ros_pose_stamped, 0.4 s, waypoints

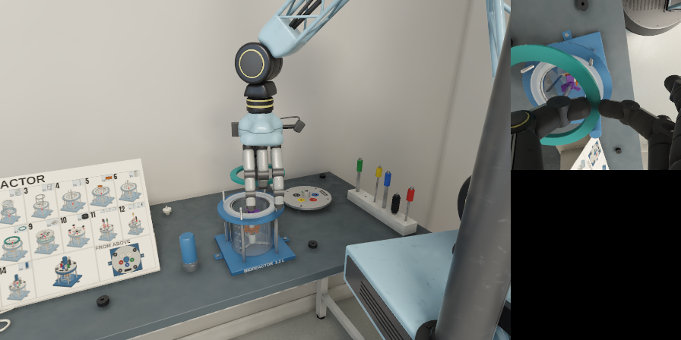R 401 346 228, 1 2 -100, -99 11 -1, 7, tips 0 -18 158, 30 95 176, 0 13 160, -30 98 175. Base. Camera -278 473 535, 92 -15 -37, -18 -98 -4
pose: {position: {x: 0.4015, y: 0.3459, z: 0.2276}, orientation: {x: -0.666, y: 0.746, z: 0.002, w: 0.009}}
gripper: {position: 0.0072}
thumb: {thumb_x: 0.0000, thumb_y: -0.0176, thumb_z: 0.1578}
index: {index_x: 0.0303, index_y: 0.0949, index_z: 0.1756}
middle: {middle_x: 0.0000, middle_y: 0.0129, middle_z: 0.1599}
ring: {ring_x: -0.0303, ring_y: 0.0981, ring_z: 0.1753}
base: {forward: 0.0000, left: 0.0000, turn_left: 0.000}

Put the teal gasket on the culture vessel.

pose: {position: {x: 0.3952, y: 0.3672, z: 0.1950}, orientation: {x: -0.671, y: 0.741, z: 0.003, w: 0.014}}
gripper: {position: 0.0000}
thumb: {thumb_x: 0.0000, thumb_y: 0.0037, thumb_z: 0.1428}
index: {index_x: 0.0303, index_y: 0.0946, index_z: 0.1758}
middle: {middle_x: 0.0000, middle_y: -0.0200, middle_z: 0.1347}
ring: {ring_x: -0.0303, ring_y: 0.0983, ring_z: 0.1753}
base: {forward: -0.0010, left: 0.0000, turn_left: 0.000}
